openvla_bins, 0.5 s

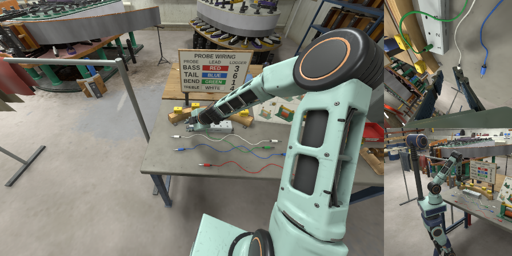R -21 -12 803, -41 18 90, 19 98 -11, 32. Base. Camera 710, 0 -67 -74

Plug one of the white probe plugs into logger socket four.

126 150 151 54 99 197 59 128 128 128
